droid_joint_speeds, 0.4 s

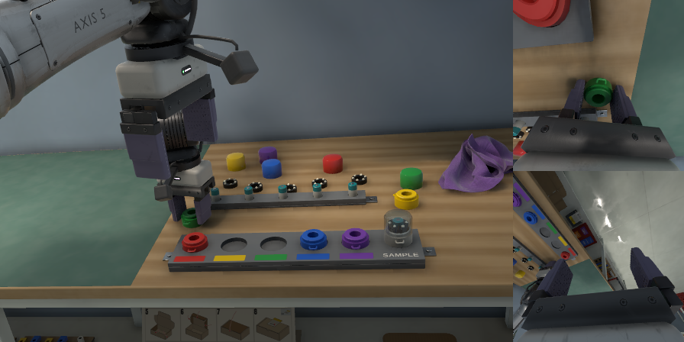R joints 79 11 -83 101 80 -97 89, 446 50 292, 0 0 -100, 0 -100 0, 94. L joints 4 71 -56 125 40 -66 -32, 239 347 23, 0 0 -100, -100 -1 0, 43. Torso joints 461. Base. Camera 772 -411 500, -41 82 -41, 91 40 -11

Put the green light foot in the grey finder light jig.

[0.00, 0.00, 0.00, 0.00, 0.00, 0.00, 0.00, 0.00, 0.18, -0.04, 0.10, 0.08, 0.20, -0.24, 0.07, 0.59, 0.000, 0.000, 0.000, 0.000]
